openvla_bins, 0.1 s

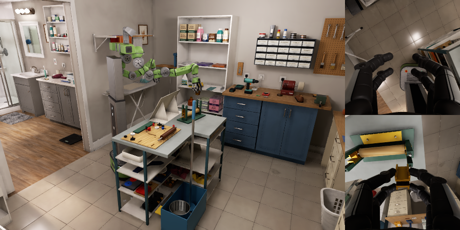R 269 -252 2428, 17 97 17, 71 -23 67, 23, tips 19 -19 146, 18 20 146, -18 20 146, -18 -19 146. L -202 -437 2944, 21 86 47, 51 31 -80, 38, tips 18 27 147, 18 -27 147, -18 -28 147, -18 27 147. Base. Camera 896, 1 -94 -35

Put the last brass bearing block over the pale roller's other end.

130 127 131 128 124 127 16 128 128 128 128 128 128 128 128 128 128 128 128 128 128 128 128 128 128 76 128 128 128 128 128 128 128 128 128 128 128 128 128 128 128
